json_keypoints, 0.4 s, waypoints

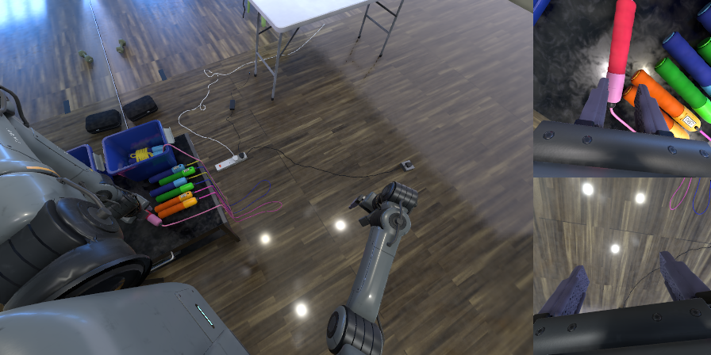R 579 -107 169, 0 0 -100, 0 100 0, 94. L 8 543 101, -6 24 -97, 98 19 -1, 36. Base. Head 43 66. Camera 203 41 901, 30 28 -91, 68 -73 0
{"right": {"points": [579.2, -106.6, 289.2, 579.2, -163.6, 169.2, 579.2, -49.6, 169.2]}, "left": {"points": [15.4, 514.0, 217.0, 35.3, 548.5, 100.5, -19.4, 537.8, 101.3]}, "base": [0.0, 0.0, 0.000], "head": [0.752, 1.152]}

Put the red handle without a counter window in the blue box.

{"right": {"points": [579.2, -106.7, 289.3, 579.2, -163.7, 169.3, 579.2, -49.7, 169.3]}, "left": {"points": [3.8, 532.2, 219.0, 28.7, 567.6, 102.5, -34.6, 555.9, 103.2]}, "head": [0.749, 1.151]}
